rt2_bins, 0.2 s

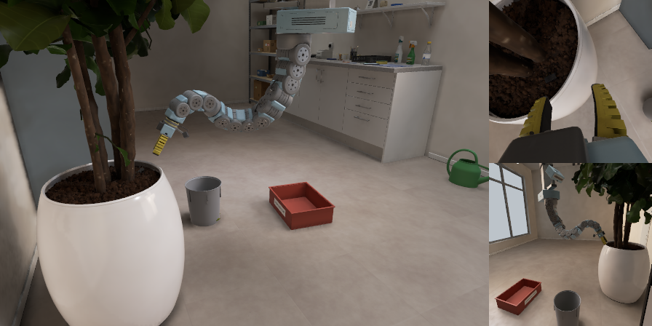R 582 461 684, 36 40 -84, 63 -77 -10, 70. Base. Camera -375 1509 1150, 41 -84 -36, -90 -44 -1

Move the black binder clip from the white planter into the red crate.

0 116 145 144 117 123 150 61 128 128 128
